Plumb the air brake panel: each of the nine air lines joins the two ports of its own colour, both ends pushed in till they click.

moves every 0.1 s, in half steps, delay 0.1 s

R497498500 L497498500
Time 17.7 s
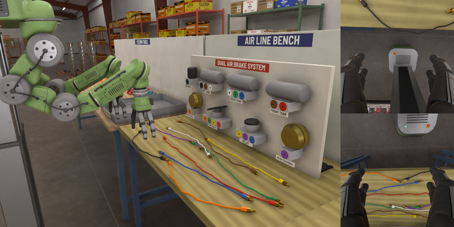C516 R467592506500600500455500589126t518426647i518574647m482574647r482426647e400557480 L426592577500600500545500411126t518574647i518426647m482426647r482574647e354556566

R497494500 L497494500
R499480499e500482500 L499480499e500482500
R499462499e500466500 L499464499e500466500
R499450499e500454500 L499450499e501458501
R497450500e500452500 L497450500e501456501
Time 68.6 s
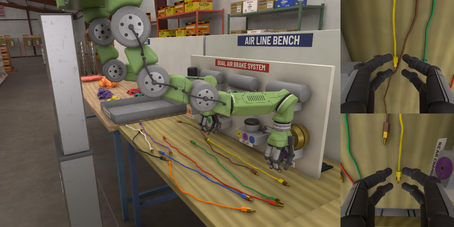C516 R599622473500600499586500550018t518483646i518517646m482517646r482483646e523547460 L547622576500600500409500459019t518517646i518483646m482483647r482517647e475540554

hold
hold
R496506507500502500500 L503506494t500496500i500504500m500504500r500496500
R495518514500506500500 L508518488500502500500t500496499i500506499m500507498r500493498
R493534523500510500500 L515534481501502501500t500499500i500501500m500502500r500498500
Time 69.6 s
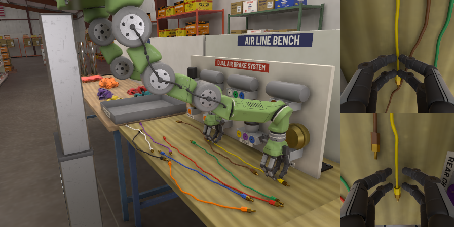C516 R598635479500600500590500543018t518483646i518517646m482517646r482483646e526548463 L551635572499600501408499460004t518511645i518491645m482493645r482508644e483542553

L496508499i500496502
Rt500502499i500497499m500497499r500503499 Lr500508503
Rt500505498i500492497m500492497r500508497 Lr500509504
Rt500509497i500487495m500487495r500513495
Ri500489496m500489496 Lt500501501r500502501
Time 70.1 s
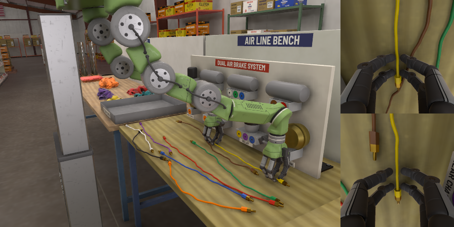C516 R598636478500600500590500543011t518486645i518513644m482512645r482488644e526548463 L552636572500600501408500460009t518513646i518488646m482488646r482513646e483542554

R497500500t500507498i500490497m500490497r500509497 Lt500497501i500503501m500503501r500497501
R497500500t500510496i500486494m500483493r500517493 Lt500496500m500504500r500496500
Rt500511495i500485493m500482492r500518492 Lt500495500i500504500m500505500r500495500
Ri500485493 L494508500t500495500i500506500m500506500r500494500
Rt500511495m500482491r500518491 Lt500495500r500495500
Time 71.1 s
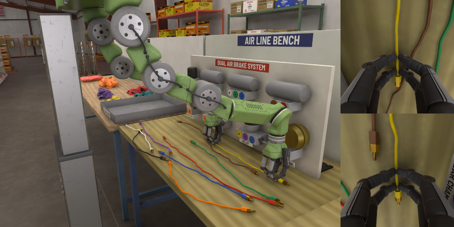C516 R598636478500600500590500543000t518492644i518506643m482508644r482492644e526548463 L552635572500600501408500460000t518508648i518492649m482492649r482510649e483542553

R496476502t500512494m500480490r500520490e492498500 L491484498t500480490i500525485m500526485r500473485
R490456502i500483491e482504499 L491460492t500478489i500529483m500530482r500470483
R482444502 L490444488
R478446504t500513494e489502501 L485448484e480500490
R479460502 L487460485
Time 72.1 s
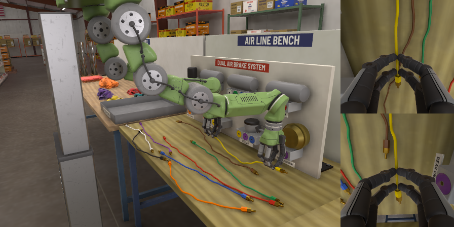C516 R594623479500600500590500543000t518492645i518506644m482508645r482492645e519549462 L550624568499600501408500460000t518507648i518492648m482493649r482510649e476542551

L494496500
R493496499t500514493i500482490 L493496499
Rm500478489r500521489 L494498500
hold
R497498500
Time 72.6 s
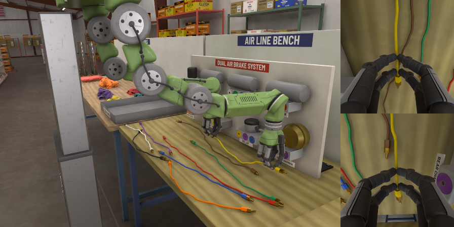C516 R594623479500600500590500543000t518492645i518506644m482508645r482492645e519549462 L549623568500600501408500460000t518507648i518492648m482493649r482510649e476542551

R497498500 L497498500
hold
hold
R492494506500492500500 L489494506500510500500
R484490515500482500500 L482488514501520499500
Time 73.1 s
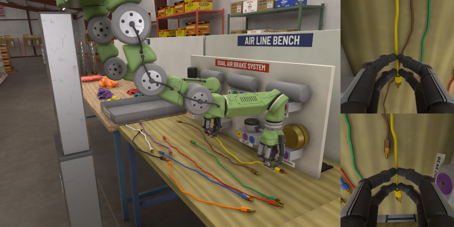C516 R593623479500600500589500545000t518492645i518506644m482508646r482492645e518550462 L548623569499600501407500463000t518507648i518492648m482493649r482510649e475542551

R474482528500466500500 L471480525503534500500
R468476541500452500500 L462474536501548501500
R466470553500446500500 L459472539501556501500
R463466561500444500500 L463474537503556500500
R463464570501446501500 L472478531503556500500
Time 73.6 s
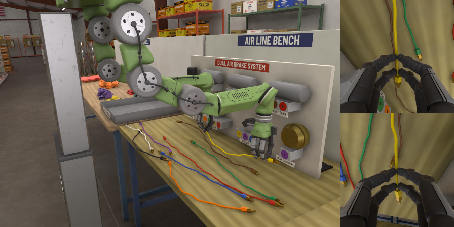C516 R585616491501600500562500578000t518492645i518506644m482508646r482492645e512551465 L540617577500600503400500505000t518507648i518492648m482493649r482510649e466545552

R464464578500446503500 L477484525503556500500
R463468588500446503500 L482488519503556500500
R455474594501446501500 L485494513503556500500
R445486593501448501500 L486496509503556500500
R437498589500448500500m500479488 L483498506501554499500
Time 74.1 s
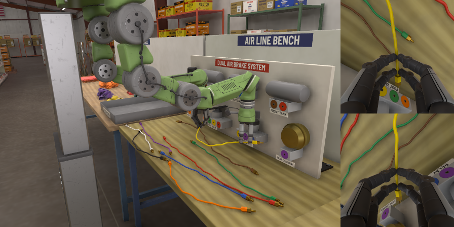C516 R575610512500600500521500598000t518492645i518506644m482507645r482492645e509549472 L536614582503600504414500550000t518507648i518492648m482493649r482510649e462546552

R435508586500450500500 L483498506501554499500
R436516585501452501500 L485500508501556499500
R448520580500456503500 L495504512501552499500
R464524572500462503500 L505506515500544500500
R488518551501474501500 L516504515501530501500
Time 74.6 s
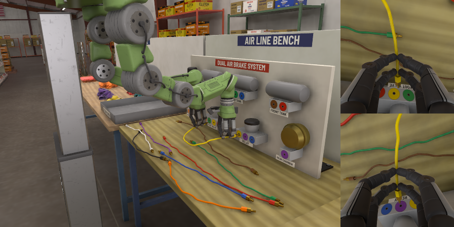C516 R560613535499600499477501597000t518492645i518506644m482507645r482492645e504550482 L533615585506600503448500585000t518507648i518492648m482493649r482510649e458549552

R506512529503486500500 L519504512501516501500
R508504512 L512502505
L503498500501500499500
hold
hold
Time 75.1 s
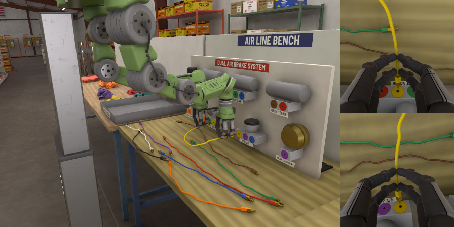C516 R560616541499600500468500595000t518492645i518506644m482507645r482492645e506548487 L536616587505600503457500590000t518507648i518492648m482493649r482510649e462549554

hold
hold
R501500499 L503500500
R503502497 L504500498
hold
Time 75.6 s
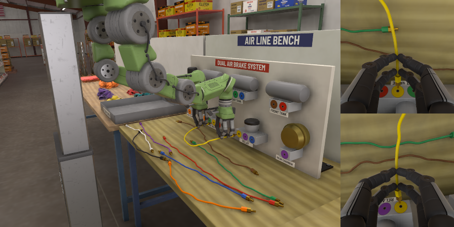C516 R560616541499600500468500595000t518492645i518506644m482507645r482492645e506548487 L537616587506600503457500590000t518507648i518492648m482493649r482510649e462549554

R499498499
hold
hold
hold
R503498500500498497500 L503500503500502497500
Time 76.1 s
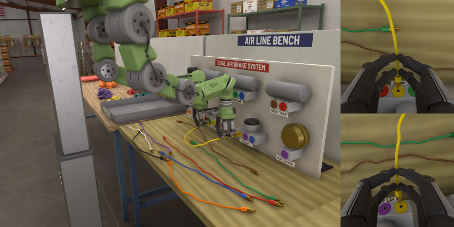C516 R560616541499600500468500595000t518492645i518506644m482507645r482492645e506548487 L537616587506600503457500590000t518507648i518492648m482493649r482510649e462549554

R507498501501496496500 L506498505500504497500
R509498502 L506498505500502497500
R509500502501498499500 L507498504
R509500502 L509498502
R509498502 L509498502
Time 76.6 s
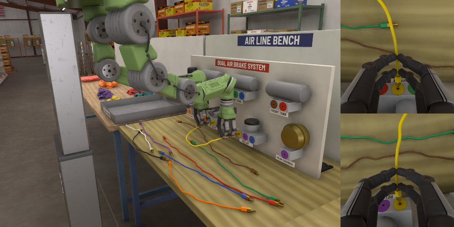C516 R563617542501600500466500594000t518492645i518506644m482507645r482492645e508548488 L539616589507600503458501591000t518507648i518492648m482493649r482510649e464548556

R509496502 L509498502501502499500
R506498503 L506498503
hold
hold
L503498500
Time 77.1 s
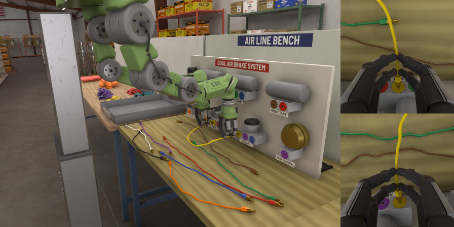C516 R564616543501600500466500594000t518492645i518506644m482507645r482492645e509546489 L541616589508600503459500591000t518507648i518492648m482493649r482510649e465548556

hold
hold
R510498504 L509498502
R517498508 L517498508
R523498510 L525498512
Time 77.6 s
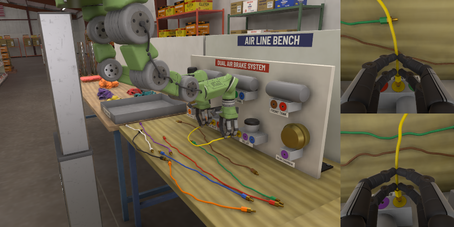C516 R566616544501600500466500594000t518492645i518506644m482507645r482492645e511545490 L542616590508600503459500591000t518507648i518492648m482493649r482510649e467547557

R527500512 L526500513
R526498510 L529496513
R524496509 L524496509
R526496510 L524494509
R525496512 L526494510
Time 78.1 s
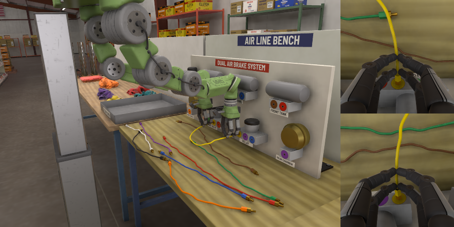C516 R568616544500600500465500594000t518492645i518506644m482507645r482492645e514542493 L544616591507600503459500591000t518507648i518492648m482493648r482510649e472545559

R525494512
R522492509 L522492509
R510494504 L510492504
R497496497 L497496497
R493498496 L494498495
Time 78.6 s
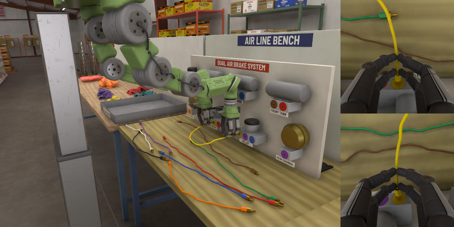C516 R567616544500600500466500594000t518492645i518506644m482507645r482492645e513543492 L544616591507600503459500591000t518507648i518492648m482493648r482510649e471545559

R493498496 L494498495
hold
R496498496
L497498497
hold
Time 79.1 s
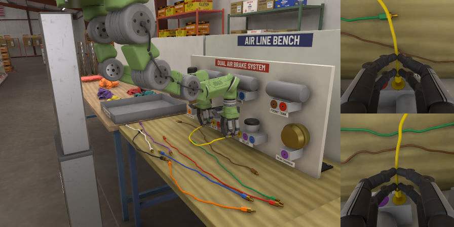C516 R567616544501600501466500594000t518492645i518506644m482507645r482492645e511545490 L543616591508600503459500591000t518507648i518492648m482493648r482510649e468547557

hold
hold
L494496497
L493496496
hold
hold
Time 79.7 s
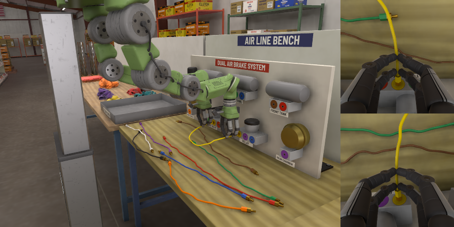C516 R567616544501600500466500594000t518492645i518506644m482507645r482492645e510545490 L543616590508600503459501591000t518507648i518492648m482493648r482510649e467547557

R499498499t500513494i500483491m500480490r500520490 L497498497t500480490i500528484m500528484r500472484
R501498499t500506497i500492496m500490495r500511495 L499498499t500490493i500516490m500516490r500483490
Rt500496501i500505501m500503500r500498500 Lt500503497i500500496m500499496r500499496
R500494497t500491501i500511502m500509501r500491501 L497494497t500510499i500492498m500491498r500506498
R498484490500502500500t500490501i500512502m500510501r500490501 L494480492500496500500t500511500i500490499m500490499r500507499
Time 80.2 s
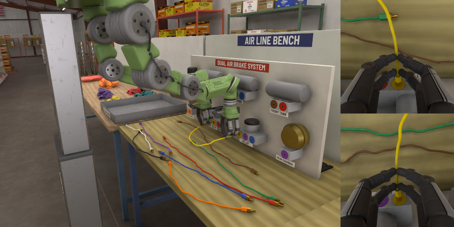C516 R567616544501600500466500594000t518492645i518506644m482508645r482492645e511545490 L543616591508600503459500591000t519508646i518492647m482492647r482510647e467547557

R496472475500506500500t500494501m500509501 L491462483499492501500r500508500
R500464438500514500500i500503501m500504501r500497501 L491444465499482501500t500503500i500496500r500504500
R507466403500524500500m500501500 L490432445500468503500t500499500m500499500r500501500
R511476388500530500500m500499500 L493436434500462503500t500499500
R515488383499532501500 L495450431499460501500
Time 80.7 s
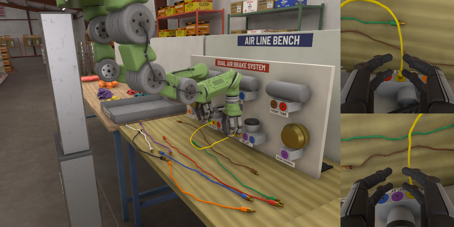C516 R568609529501600501478500598018t518483647i518517647m482518647r482482647e506548478 L541603582507600504444500583019t518517646i518483646m482483646r482518646e464543552

R516498385499534501500 L500466426497458503500
R518504386499536501500e489522450 L502476423497456503500
R516512387499538501500e489520455 L505488418496454502500e505494486
R515518389499540501500 L509500410496452502500
R513522390499542499500 L513514400496450502500
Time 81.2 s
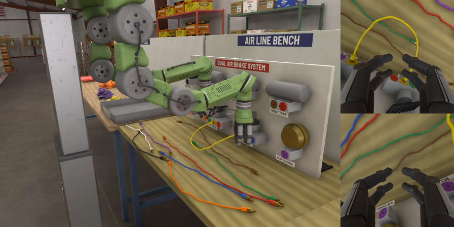C516 R573610498500600500512500599018t518483647i518517647m482517646r482483647e503553465 L542597561503600504415501553019t518517646i518483646m482483646r482517646e464540544

R515526392499546499500 L516524393497448500500
R514528393499548501500 L518528394497448500500
R515528392499548501500 L518528400496448502500
R516526390499548499500 L516522406494448500500
R516522393499548499500 L513514414496450499500
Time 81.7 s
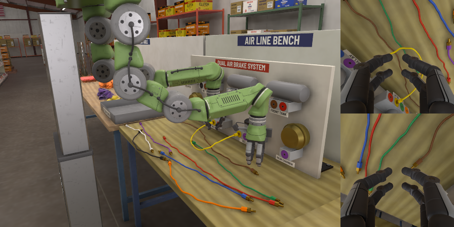C516 R577617472499600500549500587018t518483647i518517647m482517646r482483647e502555457 L547603536500600503401500513019t518517646i518483646m482483646r482517646e469537537

R515518400499542499500 L509504427497454497500
R514512410499536499500 L507498442497460497500
R508506435499526499500 L504496460496472499500
R504502460499516499500 L500496476497482500500
R501498484499508499500
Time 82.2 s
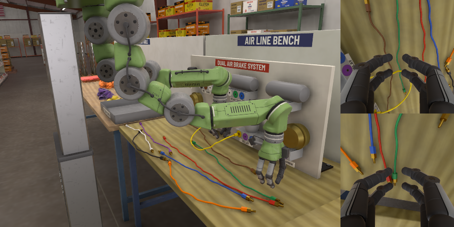C516 R582622445500600501578500563018t518483647i518517647m482517646r482483647e505555449 L551604517500600501404500473019t518517646i518483646m482483646r482517646e475534530

L497498500
hold
hold
hold
hold
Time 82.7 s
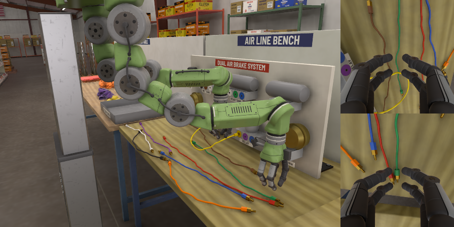C516 R583622444500600500579500561018t518483647i518517647m482517646r482483647e505555449 L551604516500600500404500471019t518517646i518483646m482483646r482517646e475534530

R496498502 L497498503
L499498504
hold
hold
hold
R493506507t500502499i500497499m500498499r500504499
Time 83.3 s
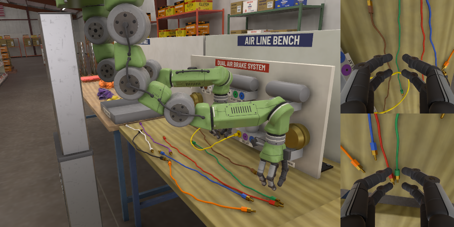C516 R582622444500600500579500561018t518483647i518517647m482517646r482483647e505555449 L551604517500600500404500471019t518517646i518483646m482483646r482517646e475534530

R488516513t500507497i500489496m500490496r500511496
R481534523t500502499i500496499m500497499r500504499
R480546528499502499500t500506498i500490496m500490497r500510496
R483548522t500498502i500505502m500504502r500495502
R491540510t500501500i500498500m500498500r500502500
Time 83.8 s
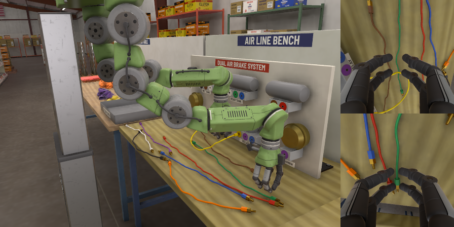C516 R579630449500600499580500561004t518488644i518508644m482509644r482491644e502558450 L551604517500600500404500471019t518517646i518483646m482483646r482517646e475534530

R494528503t500497502i500507503m500506503r500493503
R497518500t500498501
Rr500496501
R496504502
hold
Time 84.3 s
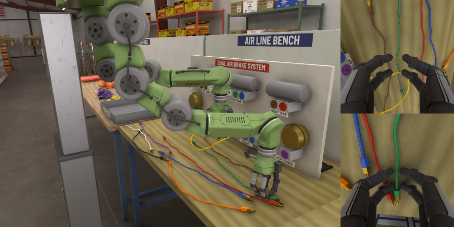C516 R579636450500600499580500561011t519486646i518513646m482513646r482486646e502559451 L551604517500600500404500471019t518517646i518483646m482483646r482517646e475534530

Rt500498501i500503501m500503501r500498501
Rt500501501i500499501m500498501r500502501
Rt500504500i500497500m500496500r500504500
R496506502i500496500m500495500r500505500
Rt500505500i500495500m500494500r500506500
R494506500t500504500m500495500r500505500
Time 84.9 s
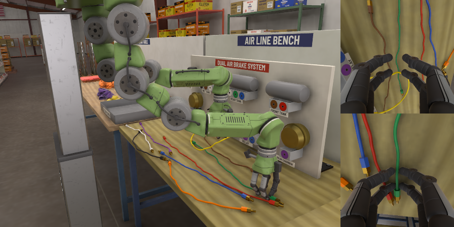C516 R579636450501600499580500561004t519490646i518510646m482510647r482489647e502559451 L551604517500600500404500471019t518517646i518483646m482483646r482517646e475534530

Rt500504500i500496500m500495500r500505500
R494506500t500505500i500495500m500494500r500506500
Rt500506500i500494500m500493499r500507499
R494506500t500506499i500493499m500492499r500508499
R494500500t500504498i500495498m500494497r500506497
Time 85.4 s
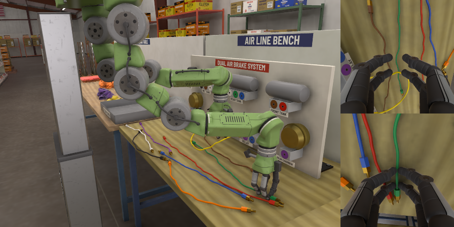C516 R579635450501600499580500561001t519492648i518509648m482509649r482490649e502559451 L551604517500600500404500471019t518517646i518483646m482483646r482517646e475534530

R494490500t500511495i500485493m500484493r500516493
R493468502t500518491i500476487m500475486r500525487
R493446505t500521489i500471484m500470483r500531483
R492444506t500521489
R493454507r500530483
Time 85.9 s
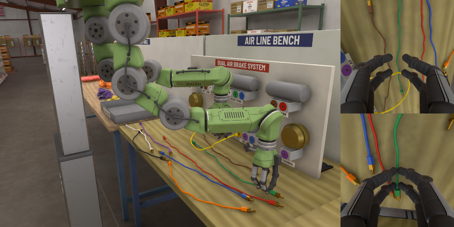C516 R578628450501600499580500561000t518493648i518508648m482508648r482491648e500558451 L551604517500600500404500471019t518517646i518483646m482483646r482517646e475534530

R496474504i500472484e501500501
hold
R497498500
hold
hold
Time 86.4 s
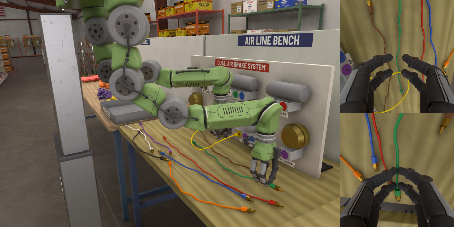C516 R577623451500600499580500561000t518493648i518508648m482508648r482491648e500557451 L551604517500600501404500471019t518517646i518483646m482483646r482517646e475534530

R495492487500504500500
R492484471500510500500
R482466448500520500500
R471450431500530500500
R472450418500534500500
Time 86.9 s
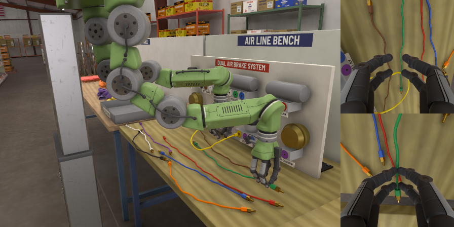C516 R575618443500600500586500551000t518493648i518508648m482508648r482491648e498556449 L551604517500600500404500471019t518517646i518483646m482483646r482517646e475534530

R480456409499530501500
R487460404499526501500
R490464404500526500500
R491466403500526500500
R490466404499524501500
